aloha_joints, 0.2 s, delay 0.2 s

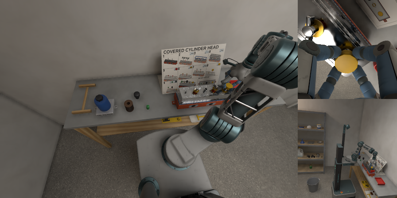R joints 71 -25 9 108 1 64 43, 356 -405 147, -1 0 -100, 1 -100 0, 35, tips 0 -28 156, 26 0 156, 0 26 156, -28 0 156. Torso joints 589. Base. Head -10 58. Camera 8 151 697, 52 -9 -85, -17 -99 0
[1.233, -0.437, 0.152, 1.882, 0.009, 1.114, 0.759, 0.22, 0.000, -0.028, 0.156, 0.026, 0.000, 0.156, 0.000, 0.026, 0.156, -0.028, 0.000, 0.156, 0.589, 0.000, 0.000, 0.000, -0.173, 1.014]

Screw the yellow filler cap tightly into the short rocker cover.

[1.225, -0.434, 0.140, 1.894, 0.024, 1.109, 0.794, 0.13, 0.000, -0.020, 0.152, 0.014, -0.002, 0.151, -0.002, 0.013, 0.150, -0.013, -0.002, 0.150, 0.589, 0.000, 0.000, 0.000, -0.173, 1.014]
